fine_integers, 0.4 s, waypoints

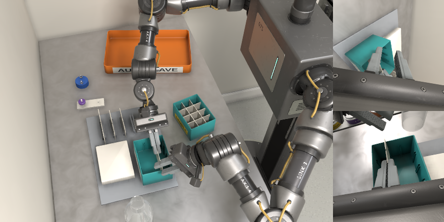R 526 131 94, -3 82 -57, 100 4 0, 1. L 530 223 128, 74 -23 -63, 55 -34 77, 28. Camera 657 810 1174, -15 -61 -78, -97 23 0
52641,13085,9443,-16067,-16654,-8375,142,53042,22260,12812,20158,12450,7421,2771

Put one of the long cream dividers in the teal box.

52564,13034,8336,-16068,-16654,-8381,39,53042,22245,12816,20176,12448,7425,2771
